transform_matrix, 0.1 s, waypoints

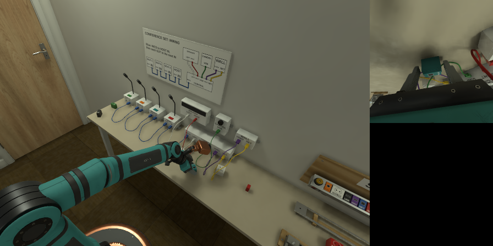R 645 16 30, 50 -27 -82, 47 88 -1, 59. Base. Camera 180 -367 880, 53 54 -65, 74 -67 5
matrix: -0.726 0.467 0.505 0.645 0.378 0.884 -0.275 0.016 -0.574 -0.009 -0.819 0.030; gripper: 0.059
base: 0.000 0.000 0.000

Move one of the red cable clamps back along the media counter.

matrix: -0.726 0.467 0.505 0.641 0.378 0.884 -0.275 0.016 -0.575 -0.008 -0.818 0.046
base: 0.000 0.000 -0.001
